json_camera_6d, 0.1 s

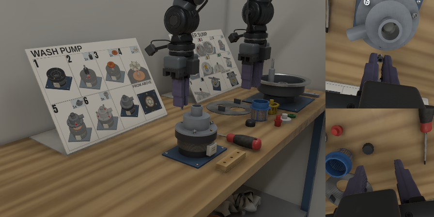R 271 -77 969, -1 95 30, -71 21 -67, 46. L 47 -19 841, 0 95 30, -59 24 -77, 10. Base. Camera 374, 0 -95 -31
{"right": {"position": [0.271, -0.077, 0.969], "rotation": [0.700, 0.221, -0.679, -0.714, 0.210, -0.668], "gripper": 0.046}, "left": {"position": [0.047, -0.019, 0.841], "rotation": [0.806, 0.175, -0.565, -0.591, 0.242, -0.769], "gripper": 0.010}, "base": [0.000, 0.000, 0.000]}

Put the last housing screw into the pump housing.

{"right": {"position": [0.271, -0.077, 0.969], "rotation": [0.700, 0.221, -0.679, -0.714, 0.209, -0.668], "gripper": 0.046}, "left": {"position": [0.048, 0.007, 0.848], "rotation": [0.769, 0.200, -0.607, -0.639, 0.235, -0.732], "gripper": 0.000}, "base": [0.000, 0.000, 0.000]}
